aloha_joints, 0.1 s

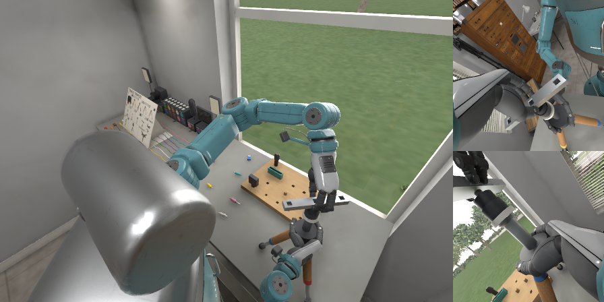R joints 50 4 -84 97 150 41 -18, 421 228 233, 8 99 -9, 100 -9 -3, 35, tips 16 21 123, 24 75 124, 7 67 124. L joints 110 59 -82 105 125 -77 -36, 420 198 386, 0 -2 -100, -8 100 -2, 19, tips 15 -30 124, 24 -63 125, 6 -63 125. Torso joints 344. Base. Camera 215 -142 863, -4 76 -65, 100 0 -6
[1.913, 1.028, -1.430, 1.827, 2.179, -1.336, -0.634, 0.19, 0.015, -0.030, 0.124, 0.024, -0.063, 0.125, 0.006, -0.063, 0.125, 0.866, 0.076, -1.460, 1.697, 2.615, 0.716, -0.310, 0.36, 0.016, 0.021, 0.123, 0.024, 0.075, 0.124, 0.007, 0.067, 0.124, 0.344, 0.000, 0.000, 0.000]

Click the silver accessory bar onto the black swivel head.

[1.900, 1.033, -1.432, 1.836, 2.171, -1.324, -0.637, 0.03, 0.019, -0.065, 0.108, 0.021, -0.045, 0.118, 0.005, -0.045, 0.116, 0.864, 0.076, -1.459, 1.694, 2.604, 0.712, -0.308, 0.21, 0.014, 0.034, 0.121, 0.023, 0.066, 0.124, 0.006, 0.063, 0.123, 0.344, 0.000, 0.000, 0.000]
